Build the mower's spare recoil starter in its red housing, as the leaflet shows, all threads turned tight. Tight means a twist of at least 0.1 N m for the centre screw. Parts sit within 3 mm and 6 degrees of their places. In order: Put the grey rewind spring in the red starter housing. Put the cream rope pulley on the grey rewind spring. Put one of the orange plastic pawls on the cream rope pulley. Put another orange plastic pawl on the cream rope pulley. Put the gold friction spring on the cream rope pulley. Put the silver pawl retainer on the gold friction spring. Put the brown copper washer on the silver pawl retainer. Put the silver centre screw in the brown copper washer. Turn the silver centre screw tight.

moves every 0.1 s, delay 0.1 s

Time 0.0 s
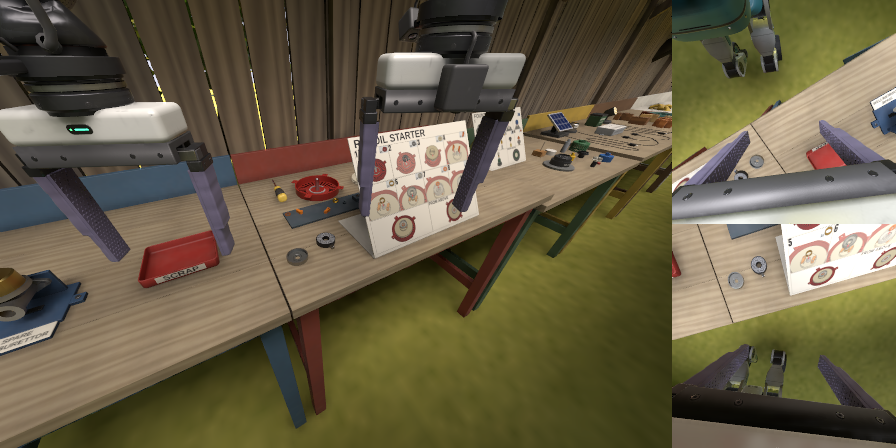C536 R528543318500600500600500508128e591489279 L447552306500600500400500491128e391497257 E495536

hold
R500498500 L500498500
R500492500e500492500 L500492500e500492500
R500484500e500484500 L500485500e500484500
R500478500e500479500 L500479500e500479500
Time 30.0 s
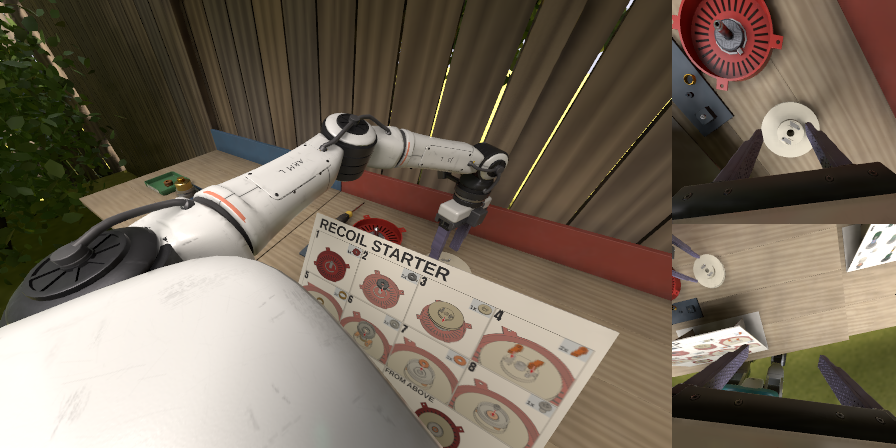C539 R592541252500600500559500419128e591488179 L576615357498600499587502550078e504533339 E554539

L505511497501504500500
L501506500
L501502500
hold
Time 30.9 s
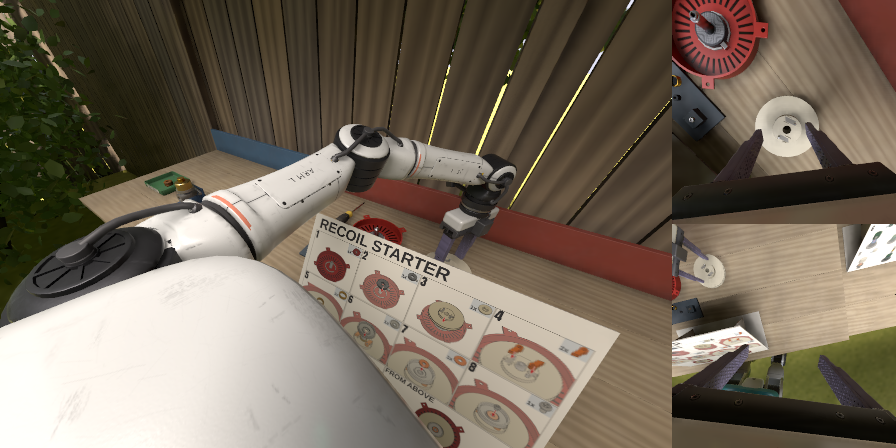C539 R592541252500600500559500419128e592488178 L579619355498600500589502545078e509537336 E554539

L502504500
L502508500499501500500
L502510500
L502511499
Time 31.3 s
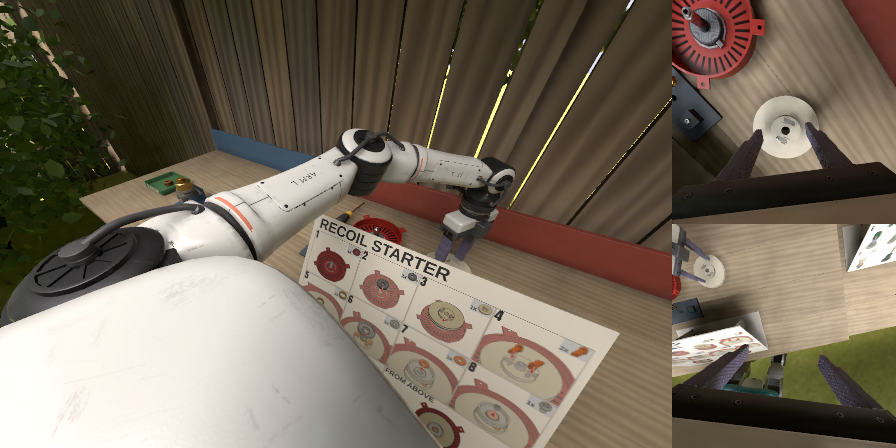C539 R592541252500600500559500419128e592488178 L579622355498600499590502544078e510538335 E554539

L501509500
L500506500
L500504500
L500502500
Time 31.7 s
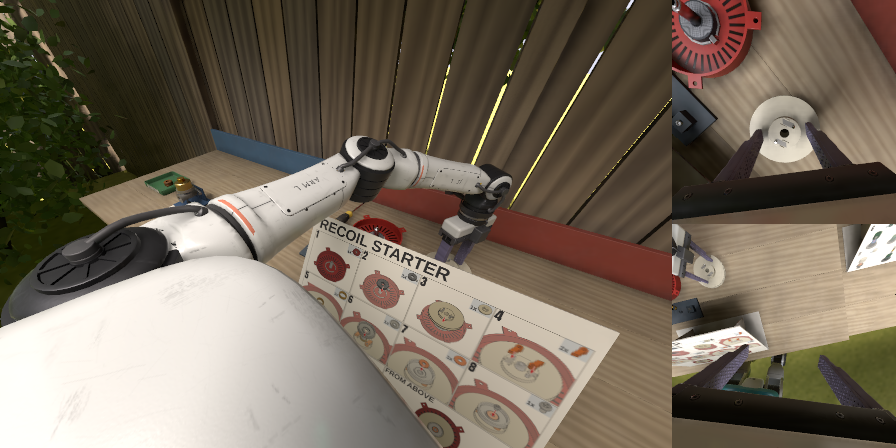C539 R592541252500600500559500419128e592488178 L580625355498600499590502544078e511540334 E554539

hold
L500500500500500500471
hold
hold
hold
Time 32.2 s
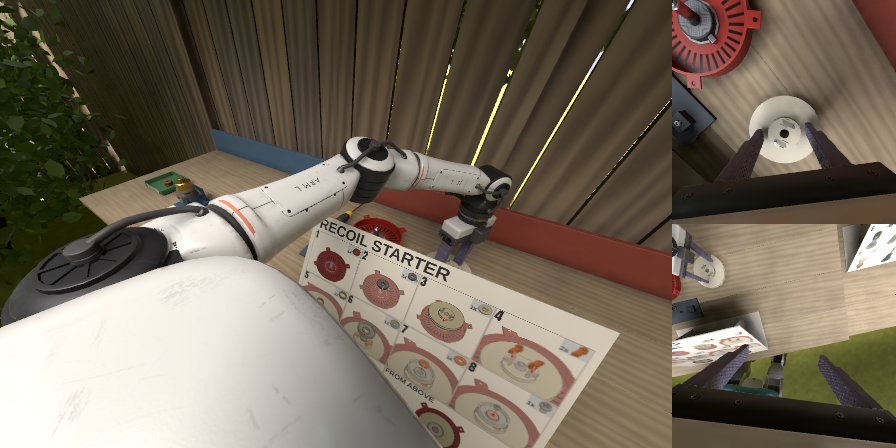C539 R592541252500600500559500419128e592488178 L580625355498600499590502544066e511541334 E554539

hold
hold
hold
L500500500500500500504
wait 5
L500498500
L500494500
L500487501
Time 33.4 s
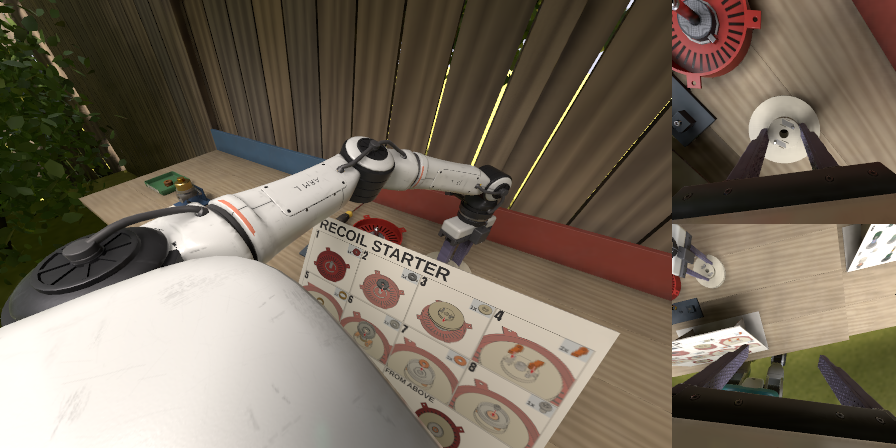C539 R592541252500600500559500419128e592488178 L580625355498600499590502544057e511541334 E554539

L500481500
L499473501500499500500
L496469503500497500500
L488471509500491500500
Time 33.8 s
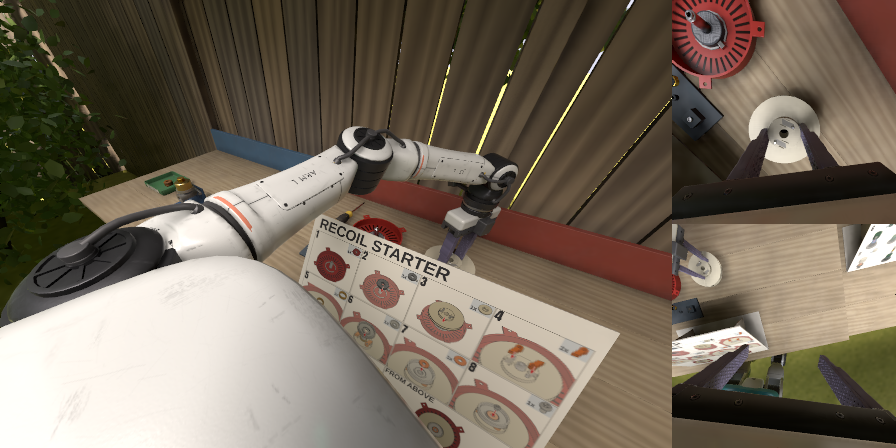C539 R592541252500600500559500419128e592488178 L580617355498600499590502544057e510536335 E554539

L479478515500485501500
L469487522500478501500
L461494527501472500500
L457498530501470500500
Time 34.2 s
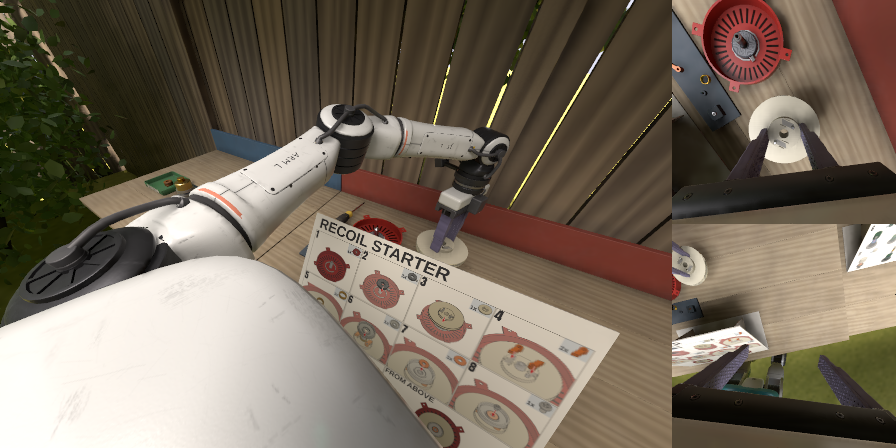C539 R592541252500600500559500419128e592488178 L571608361498600499577502563057e501530341 E554539

L456499531500469500500
L456499531500468501500e464494511
L456500530500469501500e468495509
L460500528501472501500
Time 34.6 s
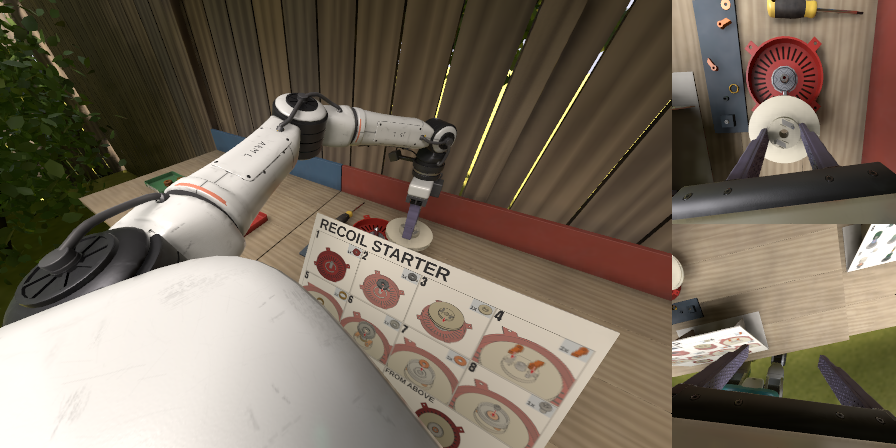C539 R592541252500600500559500419128e592488178 L551607375498600499539501592057e484527348 E554539

L464502525501475501500
L473503518500481500500
L482504512500487500500
L491504506501494501500
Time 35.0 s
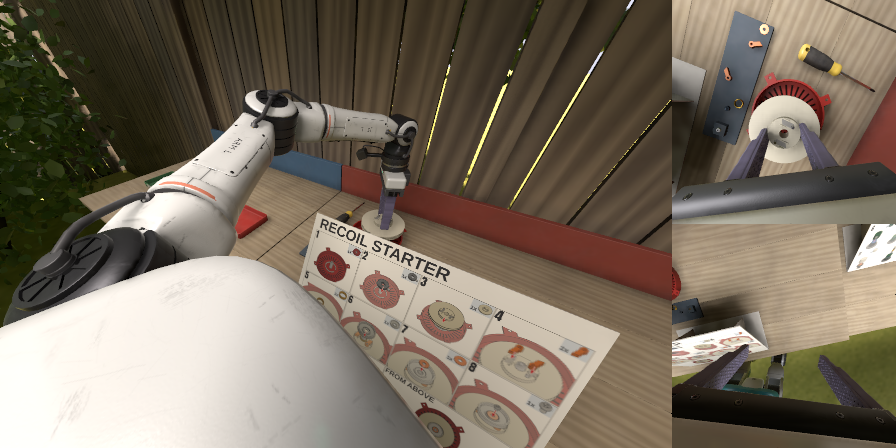C539 R592541252500600500559500419128e592488178 L536608386498600499502501600057e472527351 E554539

L498503502501498501500
L500502500
hold
hold
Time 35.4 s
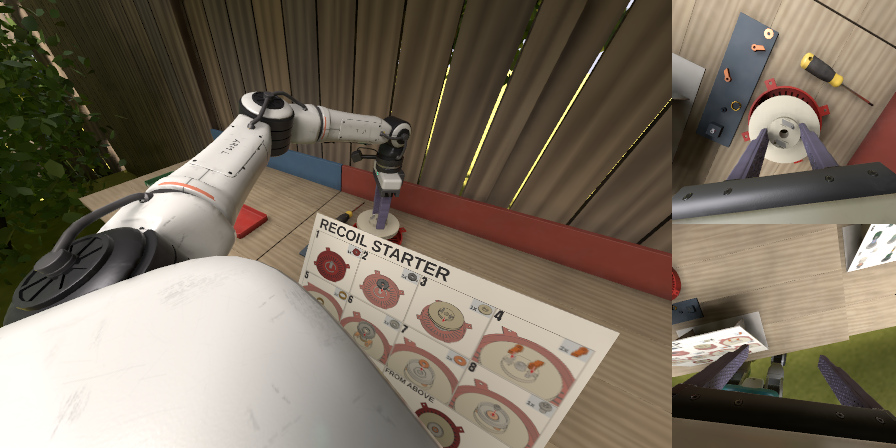C539 R592541252500600500559500419128e592488178 L533609387498600500496500600057e471528351 E554539

hold
hold
L500500500499500499500
hold
L500502501499501499500
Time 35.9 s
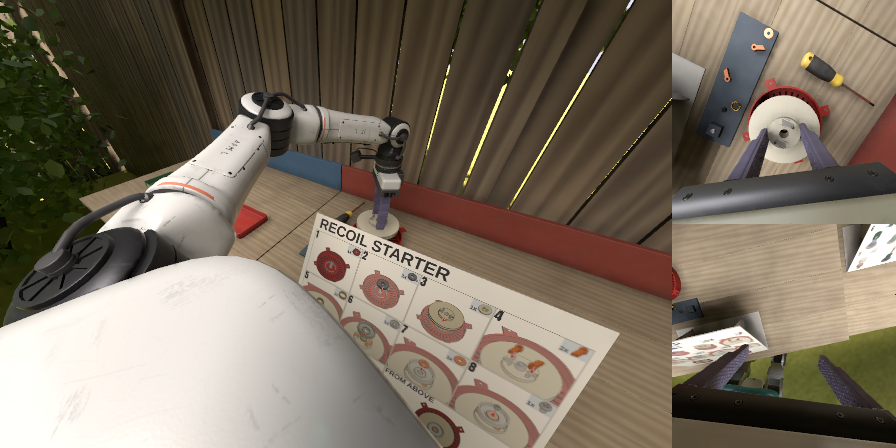C539 R592541252500600500559500419128e592488178 L533610387498600499496501600057e471528351 E554539

L501504501499501499500
L500506501499500499500
L500509500499500499500
L500513500
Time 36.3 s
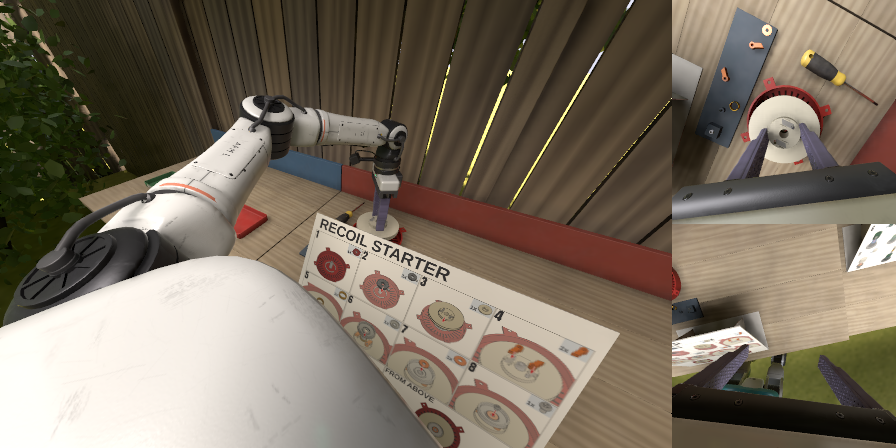C539 R592541252500600500559500419128e592488178 L534612388500600497497503600057e471529351 E554539

L500515500
L500515500
L500514500
L500510500
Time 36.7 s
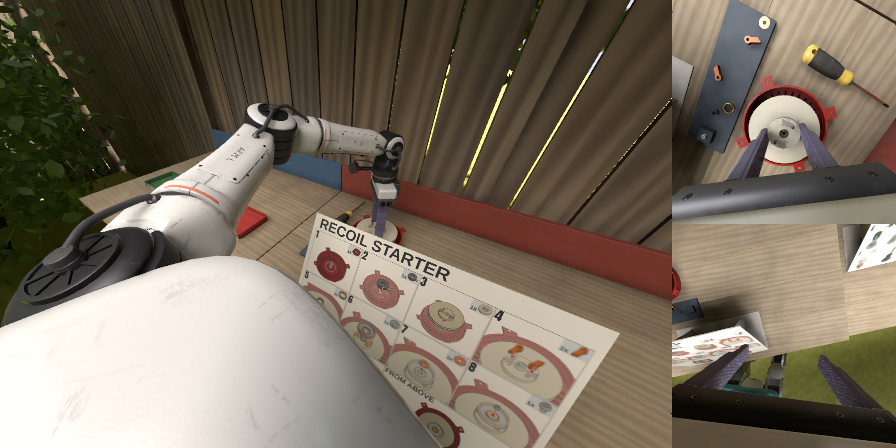C539 R592541252500600500559500419128e592488178 L534619388500600497497503600057e471532351 E554539

L500506500
L500503500
hold
L500501500
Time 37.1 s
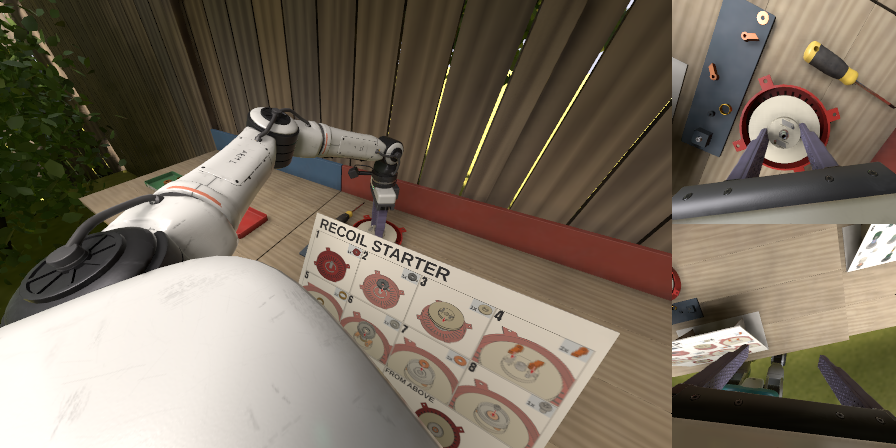C539 R592541252500600500559500419128e592488178 L534621388500600497497503600057e472534351 E554539

hold
hold
L500500500500500500515
hold
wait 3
